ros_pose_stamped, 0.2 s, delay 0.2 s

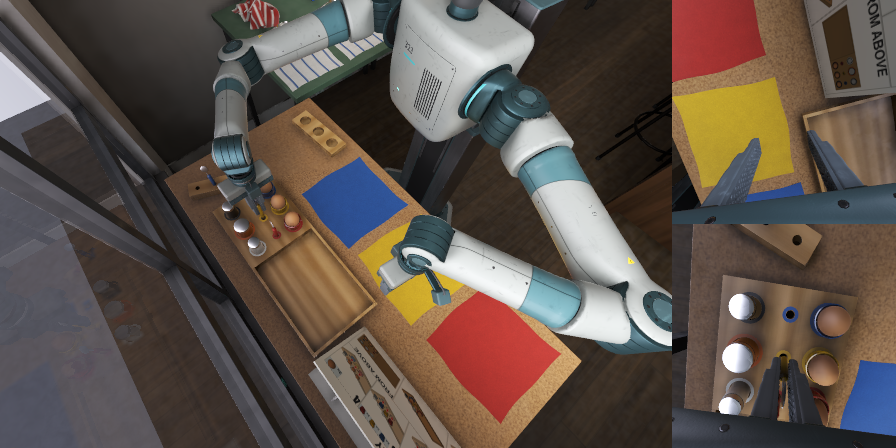R 635 -21 87, 0 0 -100, -99 -14 0, 11. L 436 379 166, 0 -1 -100, 100 1 0, 66. Base. Camera 658 467 892, -22 -37 -91, -86 52 -1
right_pose: {position: {x: 0.6345, y: -0.0212, z: 0.0874}, orientation: {x: -0.754, y: 0.657, z: -0.002, w: 0.001}}
right_gripper: {position: 0.0109}
left_pose: {position: {x: 0.4360, y: 0.3795, z: 0.1656}, orientation: {x: 0.705, y: 0.710, z: -0.003, w: 0.003}}
left_gripper: {position: 0.0664}
base: {forward: 0.0000, left: 0.0000, turn_left: 0.000}

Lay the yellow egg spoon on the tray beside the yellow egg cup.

right_pose: {position: {x: 0.6346, y: -0.0205, z: 0.0827}, orientation: {x: -0.754, y: 0.657, z: -0.001, w: 0.002}}
right_gripper: {position: 0.0087}
left_pose: {position: {x: 0.4361, y: 0.3793, z: 0.1656}, orientation: {x: 0.705, y: 0.710, z: -0.003, w: 0.003}}
base: {forward: 0.0001, left: 0.0000, turn_left: 0.000}
